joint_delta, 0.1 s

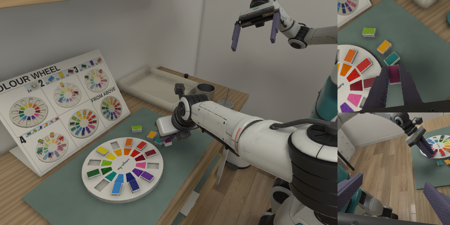R joints 61 36 -37 100 -63 89 -16, 400 -37 340, -27 81 -52, 90 3 -43, 128. L joints 80 78 -101 109 -103 37 5, 504 330 81, 48 -28 -83, -50 -87 0, 23. Torso joints 392. Base. Camera 193 780 576, 46 -67 -58, -81 -59 4

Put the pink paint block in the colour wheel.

L490510506531386517678477
